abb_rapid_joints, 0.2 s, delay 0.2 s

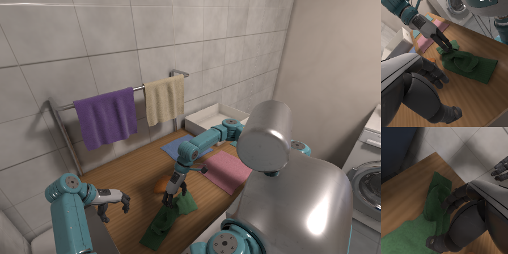R joints 101 11 -86 101 85 -62 4, 431 95 80, 0 -9 -100, 7 99 -9, 59, tips 15 10 124, 21 84 125, 4 84 125. L joints 84 53 -46 80 110 -105 -69, 517 318 142, 0 1 -100, 18 98 0, 50, tips 15 -14 124, 21 -79 126, 4 -79 125. Torso joints 185. Base. Camera 30 456 762, 57 -64 -51, -75 -66 -1
T_ROB_R: MoveAbsJ [100.9,10.9,-86.1,100.7,85.1,-62.3,4.4], vmax, fine, tool0;
T_ROB_R: g_MoveTo 58.8;
T_ROB_R: Set_thumb [14.8,10.1,123.9];
T_ROB_R: Set_index [21.2,83.8,125.2];
T_ROB_R: Set_middle [4.1,83.9,125.0];
T_ROB_L: MoveAbsJ [83.6,53.3,-45.7,80.0,109.7,-105.1,-69.1], vmax, fine, tool0;
T_ROB_L: g_MoveTo 50.0;
T_ROB_L: Set_thumb [14.9,-14.2,124.3];
T_ROB_L: Set_index [21.4,-79.3,125.5];
T_ROB_L: Set_middle [3.7,-79.0,125.3];
Set_torso [185.2];
Set_base [0.0,0.0,0.0];

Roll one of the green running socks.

T_ROB_R: MoveAbsJ [94.3,27.1,-81.2,114.1,83.6,-52.3,0.4], vmax, fine, tool0;
T_ROB_R: g_MoveTo 59.8;
T_ROB_R: Set_thumb [14.9,9.5,123.9];
T_ROB_R: Set_index [21.2,84.0,125.2];
T_ROB_R: Set_middle [4.1,84.0,125.0];
T_ROB_L: MoveAbsJ [83.6,53.3,-45.7,80.0,109.7,-105.1,-69.0], vmax, fine, tool0;
T_ROB_L: g_MoveTo 50.4;
T_ROB_L: Set_thumb [14.8,-13.9,124.3];
T_ROB_L: Set_index [21.3,-80.1,124.9];
